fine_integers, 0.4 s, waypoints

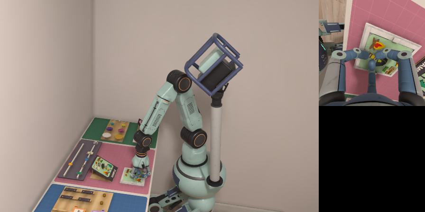R 280 105 13, -1 0 -100, 91 -42 -1, 15, tips 0 -16 132, 14 8 133, -13 8 133. Base. Camera 495 1226 1004, -22 -88 -43, -98 19 11
27984,10494,1300,-26454,-16896,125,1544,0,-1558,13228,1382,834,13285,-1320,798,13304,0,0,0

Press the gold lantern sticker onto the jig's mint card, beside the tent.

28003,10498,1321,-26452,-16905,115,2163,0,-1852,13225,1719,995,13300,-1664,955,13324,-5,-14,0
